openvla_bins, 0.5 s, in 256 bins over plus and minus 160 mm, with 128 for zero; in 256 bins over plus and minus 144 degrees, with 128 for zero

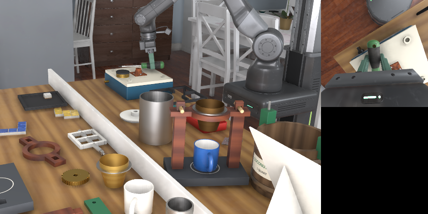R -37 -188 2035, 11 93 35, 6 35 -94, 33. Base. Camera 1403, 4 -94 -34

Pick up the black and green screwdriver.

128 134 130 128 128 128 122 128 128 128
